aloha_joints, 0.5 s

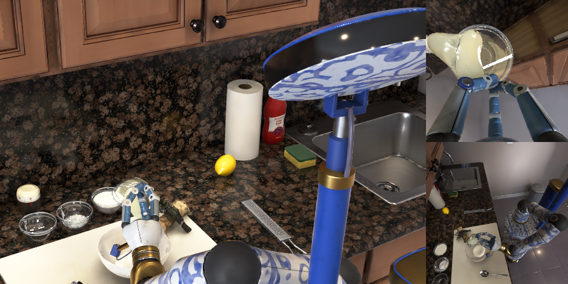R joints 76 -55 125 123 90 -78 -33, 460 244 247, 81 -32 50, -33 46 82, 4, tips 0 -7 144, -9 8 142, -11 -2 146. Torso joints 519. Camera -767 849 1100, 74 -48 -47, -53 -85 3
[1.330, -0.960, 2.184, 2.142, 1.576, -1.355, -0.583, 0.03, 0.000, -0.007, 0.144, -0.009, 0.008, 0.142, -0.011, -0.002, 0.146, 0.519]

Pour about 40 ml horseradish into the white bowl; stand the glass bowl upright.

[1.363, -0.973, 2.238, 2.137, 1.608, -1.311, -0.563, 0.19, -0.003, 0.007, 0.136, -0.024, -0.014, 0.122, 0.029, -0.005, 0.117, 0.520]
